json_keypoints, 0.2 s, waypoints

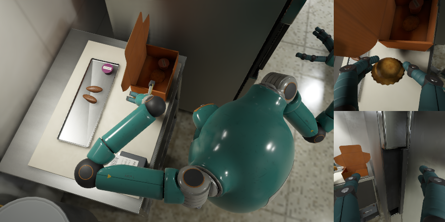R 8 -502 288, 100 0 -7, 0 -100 0, 126, tips 0 -75 146, 12 74 147, -12 74 147. L 414 61 149, 54 -22 -81, -78 -50 -38, 59, tips 0 39 145, 12 -30 146, -12 -45 146. Base. Camera 28 383 1186, 24 -31 -92, -78 -63 1
{"right": {"points": [-112.1, -501.3, 297.0, 7.8, -428.8, 288.1, 7.3, -574.9, 288.7], "thumb": [0.0, -74.9, 145.6], "index": [11.5, 73.6, 146.7], "middle": [-11.5, 73.6, 146.7]}, "left": {"points": [349.2, 87.1, 247.1, 383.0, 41.1, 134.4, 444.4, 80.4, 164.4], "thumb": [0.0, 38.7, 145.2], "index": [11.5, -29.9, 145.8], "middle": [-11.5, -44.5, 146.4]}, "base": [0.0, 0.0, 0.000]}

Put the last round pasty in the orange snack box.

{"right": {"points": [-111.9, -501.4, 296.5, 8.1, -429.0, 287.8, 7.4, -575.1, 288.5]}, "left": {"points": [351.7, 25.5, 261.5, 388.5, -8.0, 147.6, 436.0, 29.3, 170.3], "thumb": [0.0, 31.0, 144.2], "index": [11.5, -29.6, 145.8], "middle": [-11.5, -34.4, 145.7]}, "base": [-0.3, 0.1, 0.000]}
